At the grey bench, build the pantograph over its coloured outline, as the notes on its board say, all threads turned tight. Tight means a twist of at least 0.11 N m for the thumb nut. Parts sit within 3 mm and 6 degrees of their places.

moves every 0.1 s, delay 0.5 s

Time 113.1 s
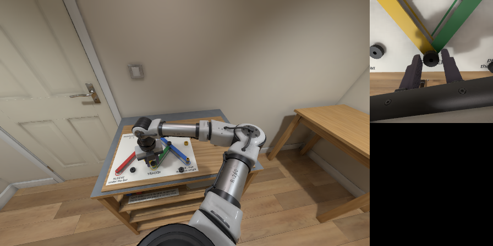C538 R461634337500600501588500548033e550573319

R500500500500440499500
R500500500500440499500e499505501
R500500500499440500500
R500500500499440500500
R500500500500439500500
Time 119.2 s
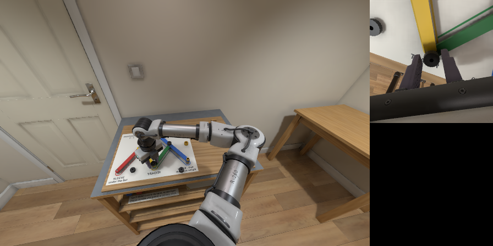C538 R461634337500600501559499581033e550575319

R500500500500440500500
R500500500500440500500
R500500500500440500500
R499500500500440500500
R500500500500439499500e499504501
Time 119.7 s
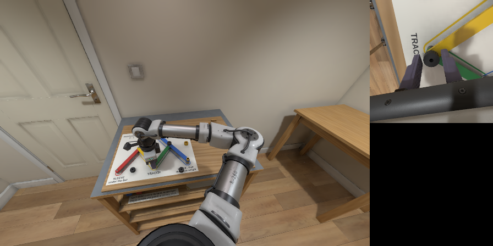C538 R461634337500600501455499589033e550577319

R500500500500441499486
R500500500499459500500
hold
R500500500500497500500
R500500500501501500500
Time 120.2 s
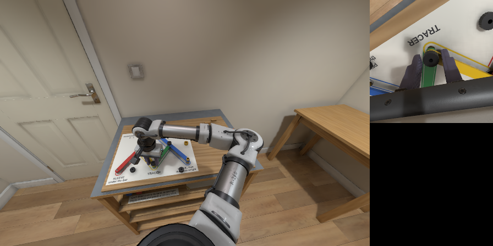C538 R461634337500600501400500501033e550579319

R500500500500520500494
R500500500500543500500
R500500500500557500500e500499500
R500501500500560500500
R500501500500560500500
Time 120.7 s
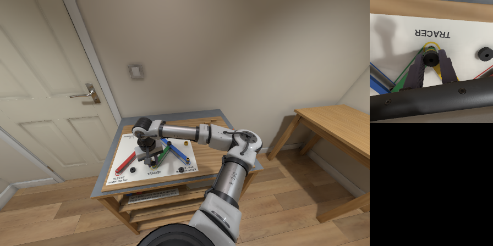C538 R461634337500600501411500455025e550580319

R500501500501560500500
R500501500501560500500e500500500
R500501500500561500500
R500501501500561500500
R500501500501560500500
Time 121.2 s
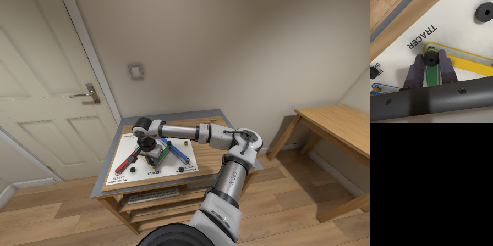C538 R461634337500600501407500536025e550579319

R500501500501560500500
R500501500500561500500
R500501500500561500500
R500501500501560500500e499497500
R501501500501560500500
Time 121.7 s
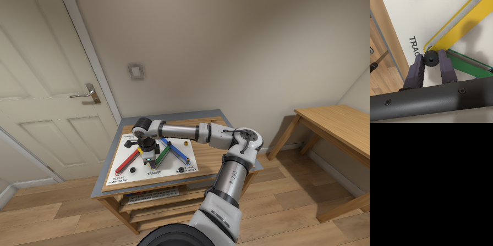C538 R461634337500600501490499599025e550578319

R501501500500560500500
R500501500500561500500
R500501500500561499500e498495501
R500501500500560499500
R501501500500560500500
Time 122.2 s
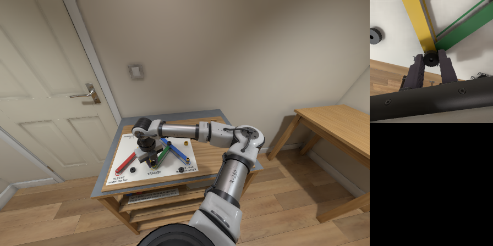C538 R461634337500600501584499554025e550575319

R501501500500560500500e501496499
R500501500500559500500
R500501500500541499500
R500501500500518500500
hold
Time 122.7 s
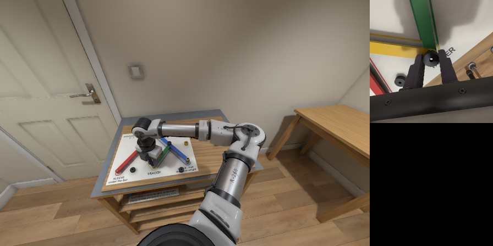C538 R461634337500600501587500450025e550573319

R500501500500500500500
R500501500500499500510
R500501500500499500508
hold
hold
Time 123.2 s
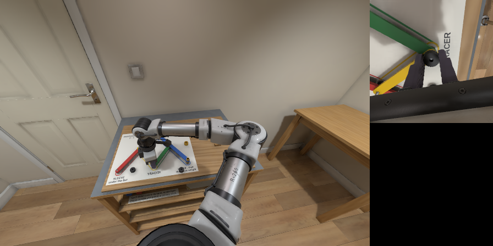C538 R461634337500600501534501406025e550570319

R500500500500498500500
R500499500500480500500
R500499500500457500500
R500500500500444500500e499508501
R500500500500441500500
R500500501500440500500
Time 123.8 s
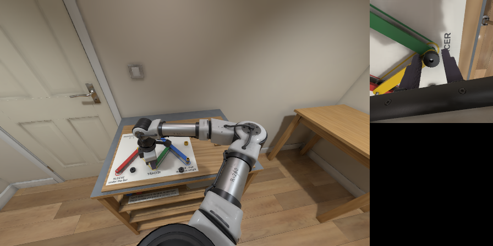C538 R461635337500600501534501406033e550571319

R500499501500439500500
R500500500500439500500
R500500500500440500500e499508501
R500500500500440500500
R500500500500440500500
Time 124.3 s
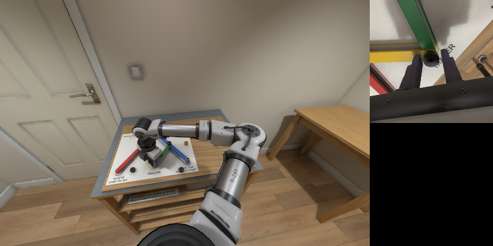C538 R461634337500600501588501453033e550573319

R500500500500439500500
R500500500500439500500
R500500500500440500500
R500500500500440500500e498507501
R500500500500440500500
